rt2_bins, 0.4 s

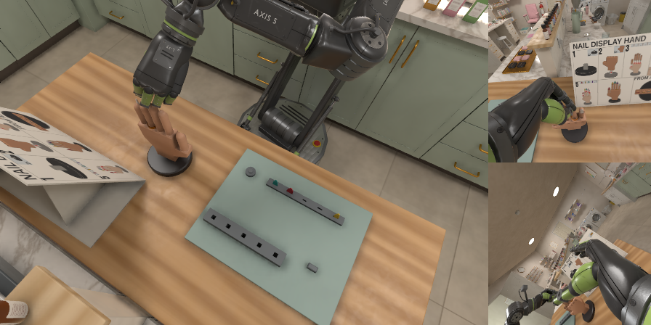R 522 -300 341, 32 93 17, 94 -33 5, 96, tips 15 -12 123, 21 106 124, 4 106 125, -13 107 122, -28 104 102. L 667 60 231, 23 -42 -88, -86 -51 2, 0, tips 11 -45 121, 19 -44 123, 7 -44 72, -10 -40 63, -21 -39 57. Base. Camera 806 459 643, -36 -33 -87, -69 72 1

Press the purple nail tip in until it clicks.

0 128 128 128 128 128 128 0 128 128 128 128 128 128 128 128 128 128 128 128 128 128 128 128 127 129 128 128 128 254 127 137 133 126 118 134 128 128 127 128 128 127 128 128 127 128 128 128
